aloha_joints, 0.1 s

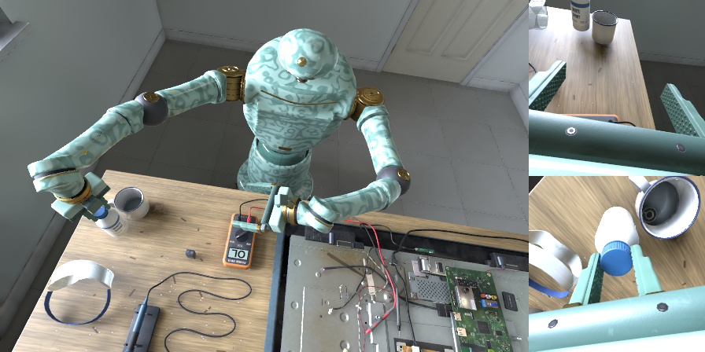R joints 131 38 -108 28 -127 130 56, 657 -503 163, -2 -3 -100, -91 42 1, 32. L joints 110 17 -76 76 151 -62 145, 589 -113 206, -15 -91 -38, -99 16 -1, 110. Torso joints 129. Camera 894 -74 878, -51 0 -86, -13 99 8
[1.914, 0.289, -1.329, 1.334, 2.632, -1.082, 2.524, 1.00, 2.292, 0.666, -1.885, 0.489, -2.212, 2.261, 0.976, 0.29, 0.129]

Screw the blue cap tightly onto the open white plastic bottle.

[1.913, 0.290, -1.328, 1.335, 2.632, -1.082, 2.524, 1.00, 2.270, 0.712, -1.852, 0.573, -2.204, 2.213, 1.050, 0.23, 0.129]
